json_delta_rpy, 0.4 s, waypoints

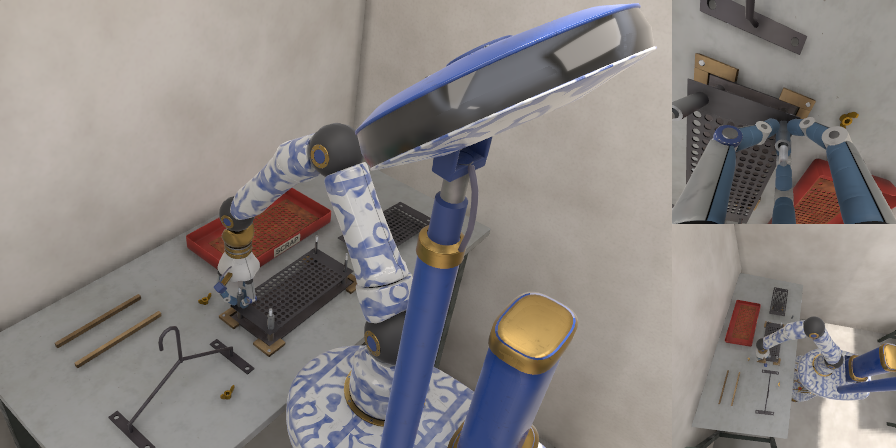R 486 -15 64, 0 0 -100, 99 -15 0, 11, tips 0 -14 146, 11 6 146, -12 6 146. Base. Camera -316 699 1130, 48 -63 -61, -76 -64 7

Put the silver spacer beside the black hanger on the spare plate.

{"arm": {"position": {"x": 0.0, "y": 0.1, "z": -0.2}, "grip": 0.09, "thumb": {"thumb_x": 0.0, "thumb_y": -1.2, "thumb_z": 0.0}, "index": {"index_x": 1.3, "index_y": 0.5, "index_z": 0.0}, "middle": {"middle_x": -1.1, "middle_y": 0.6, "middle_z": 0.1}}, "base": {"forward": 0.0, "left": -0.2, "turn_left": 0.0}}
